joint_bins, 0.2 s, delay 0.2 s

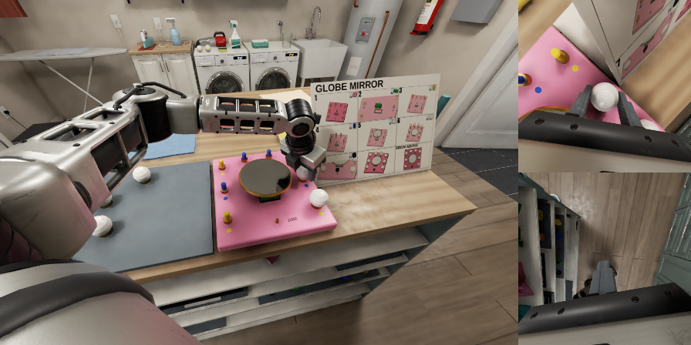R joints 118 109 -114 138 -103 93 -121, 271 -401 1012, 15 -9 -98, -50 -87 0, 0. L joints 82 34 -91 90 70 -69 40, 546 119 959, 32 -11 -94, -34 -94 0, 45. Torso joints 469. Base. Head 28 43. Camera 113 39 1347, 65 34 -68, 47 -88 0

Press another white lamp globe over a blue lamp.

128 128 128 128 128 128 128 0 128 128 128 128 128 128 128 132 128 128 128 128 128 128
